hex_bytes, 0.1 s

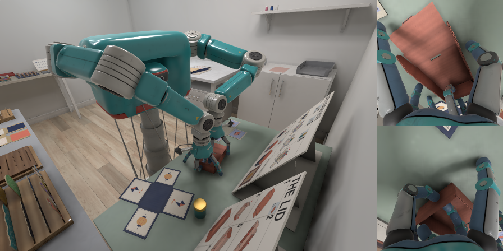R 25 501 502, 0 100 0, 49 0 87, 6, tips 0 -10 109, 79 0 121, 0 9 110, -79 0 120. L 79 482 576, -3 99 -14, 96 -1 -26, 109, tips 0 62 123, 96 0 109, 0 -61 124, -96 0 109. Base. Camera 508, -3 52 85, 100 5 0

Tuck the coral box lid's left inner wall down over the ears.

800800800800800800FFF80080E7FC8008008008007F07F08008008007F48088038088287FF213800800800800800800800800800800800800800800800
